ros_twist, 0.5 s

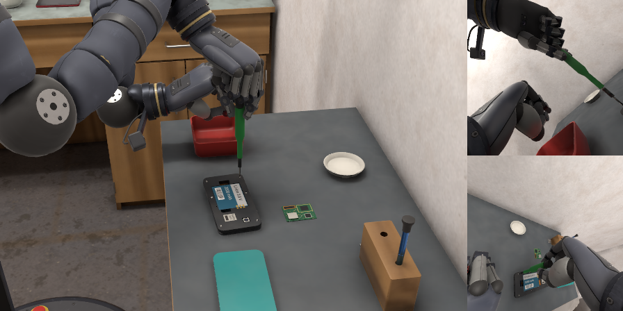R 458 -38 1019, 3 -13 -99, 95 -31 6, 2, tips 16 35 124, 16 60 125, 6 45 63, -10 43 56, -22 42 50. L 460 77 962, 84 25 -49, -51 3 -86, 0, tips 21 -44 80, 18 -48 125, 6 -43 74, -10 -40 67, -22 -39 60. Base. Camera 509 -868 1489, -6 83 -56, 100 7 -1

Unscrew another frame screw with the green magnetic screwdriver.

right_twist: {linear: {x: 0.001, y: -0.001, z: 0.000}, angular: {x: 0.00, y: 0.00, z: 1.16}}
right_gripper: {position: 0.000}
right_thumb: {thumb_x: 0.000, thumb_y: 0.000, thumb_z: 0.000}
right_index: {index_x: 0.000, index_y: 0.000, index_z: 0.000}
right_middle: {middle_x: 0.000, middle_y: 0.000, middle_z: 0.000}
right_ring: {ring_x: 0.000, ring_y: 0.000, ring_z: 0.000}
right_little: {little_x: 0.000, little_y: 0.000, little_z: 0.000}
left_twist: {linear: {x: 0.000, y: 0.000, z: 0.000}, angular: {x: 0.00, y: 0.00, z: 0.00}}
left_gripper: {position: 0.000}
left_thumb: {thumb_x: 0.000, thumb_y: 0.000, thumb_z: 0.000}
left_index: {index_x: 0.000, index_y: 0.000, index_z: 0.000}
left_middle: {middle_x: 0.000, middle_y: 0.000, middle_z: 0.000}
left_ring: {ring_x: 0.000, ring_y: 0.000, ring_z: 0.000}
left_little: {little_x: 0.000, little_y: 0.000, little_z: 0.000}
cmd_vel: {linear: {x: 0.000, y: 0.000}, angular: {z: 0.000}}
